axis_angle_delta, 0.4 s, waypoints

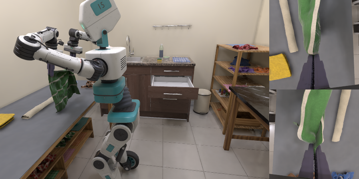R 386 -133 1083, 23 -1 -97, 97 -1 23, 4. L 387 138 1093, 24 0 -97, -97 1 -24, 3. Base. Camera -301 1058 1351, 14 -93 -35, -99 -15 -2

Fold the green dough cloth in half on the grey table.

right position: -1.0 -0.2 -0.1; rotation: 0.40 -0.90 0.18 0.4; gripper: 0.2
left position: -1.1 0.2 -0.1; rotation: -0.45 -0.74 0.51 0.1; gripper: 0.1
base: 0.0 0.0 0.0
